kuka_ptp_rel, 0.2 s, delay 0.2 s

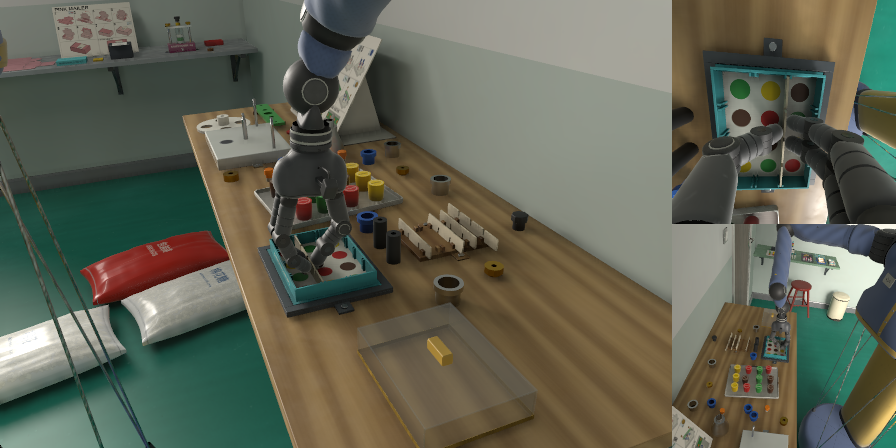R joints 84 54 -124 124 -59 -19 -9, 479 -308 38, -7 2 -100, -95 30 8, 3, tips 0 -13 176, 15 13 178, -15 12 178. Torso joints 884. Camera 92 -931 460, 52 73 -45, 80 -59 -4

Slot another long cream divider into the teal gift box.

PTP_REL {A1 0.51, A2 0.29, A3 0.21, A4 0.53, A5 -0.58, A6 0.29, A7 0.33}
GRIP(6.5)
